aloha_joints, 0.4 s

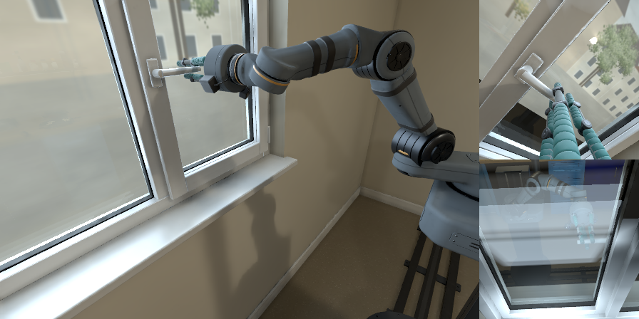R joints -18 -38 32 69 -117 68 -1, 733 393 1424, 100 -1 2, -2 -7 100, 27. Torso joints 824. Base. Camera 161 769 1459, 65 -62 -44, -72 -70 -6
[-0.317, -0.669, 0.553, 1.208, -2.035, 1.187, -0.024, 0.21, 0.824, 0.000, 0.000, 0.000]

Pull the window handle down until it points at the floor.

[-0.237, -0.767, 0.657, 1.169, -2.049, 1.208, 0.393, 0.01, 0.823, 0.000, 0.000, 0.000]
